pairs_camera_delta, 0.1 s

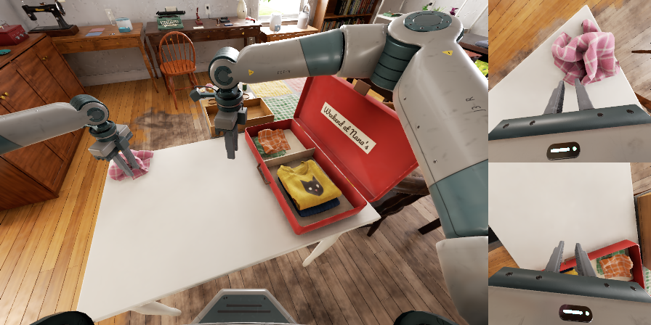R -38 -37 601, 0 66 75, 21 -73 65, 29. L -428 27 701, 0 67 75, 18 -73 65, 26. Base. Head 0 48. Camera 585, 0 -67 -75

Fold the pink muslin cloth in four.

R: position x=+0 y=+0 z=+0 | L: position x=-1 y=+14 z=+19 rotation rx=-0.2 ry=+1.0 rz=+1.1 | base forward=+0 left=+0 turn_left=+0.0
